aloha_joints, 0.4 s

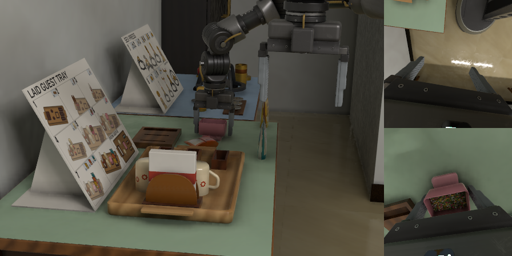R joints 88 47 -124 65 -57 13 28, 553 -521 22, 0 0 -100, -99 12 0, 93. L joints 142 50 -122 140 -72 28 -103, 360 321 324, 0 0 -100, -99 15 0, 110. Torso joints 744. Base. Camera 439 1334 546, 9 -96 -27, -99 -10 2
[2.484, 0.866, -2.133, 2.441, -1.261, 0.493, -1.806, 1.00, 1.537, 0.829, -2.164, 1.133, -0.989, 0.226, 0.495, 0.84, 0.744, 0.000, 0.000, 0.000]

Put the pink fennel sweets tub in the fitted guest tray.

[2.482, 0.866, -2.133, 2.440, -1.261, 0.492, -1.806, 1.00, 1.578, 0.840, -2.154, 1.170, -1.029, 0.219, 0.506, 0.84, 0.744, 0.000, 0.000, 0.000]
